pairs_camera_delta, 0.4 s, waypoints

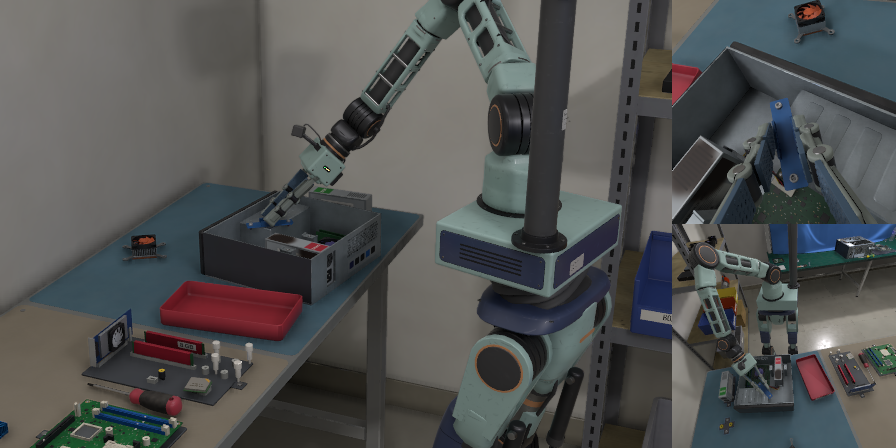R -135 -23 2242, -69 71 12, -23 -37 90, 21. Base. Camera 945, 0 -92 -38

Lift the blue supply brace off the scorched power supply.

position x=+0 y=+4 z=+1 rotation rx=+0.2 ry=-0.3 rz=-0.1 grip=-9 | base forward=+0 left=+0 turn_left=+0.0
